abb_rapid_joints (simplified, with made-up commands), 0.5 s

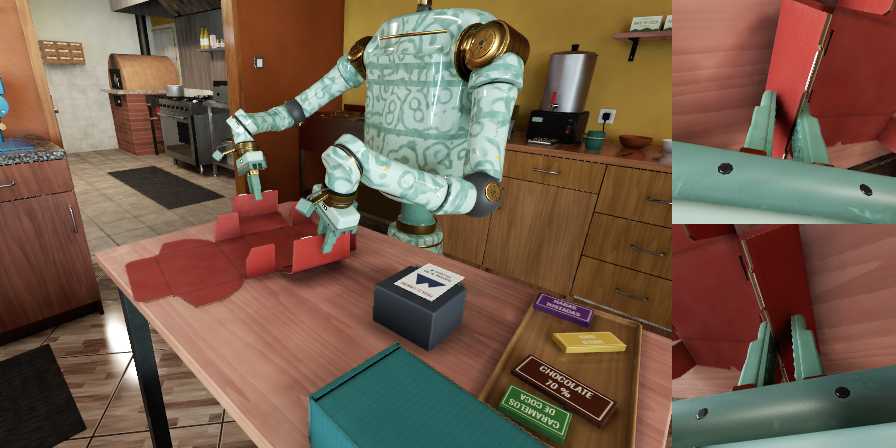R joints 45 41 -53 94 101 -92 -117, 457 -182 83, -1 39 -92, 4 -92 -39, 15. L joints 23 21 -15 100 93 -128 73, 437 192 81, 1 -37 -93, 4 -93 37, 15. Torso joints 386. Base. Camera 788 832 414, -47 -80 -37, -86 50 2
T_ROB_R: MoveAbsJ [45.0,41.5,-53.4,93.9,100.7,-91.9,-116.7], v10, fine, tool0;
T_ROB_R: g_MoveTo 15.1;
T_ROB_L: MoveAbsJ [22.6,20.7,-14.6,100.1,92.7,-128.4,73.2], v10, fine, tool0;
T_ROB_L: g_MoveTo 15.3;
Set_torso [385.9];
Set_base [0.0,0.0,0.0];

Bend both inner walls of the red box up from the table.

T_ROB_R: MoveAbsJ [49.5,39.7,-56.1,97.6,101.6,-96.6,-107.8], v80, fine, tool0;
T_ROB_R: g_MoveTo 13.7;
T_ROB_L: MoveAbsJ [26.3,20.5,-19.5,103.8,95.9,-133.7,83.7], v80, fine, tool0;
T_ROB_L: g_MoveTo 14.4;
Set_base [-0.1,0.1,0.0];
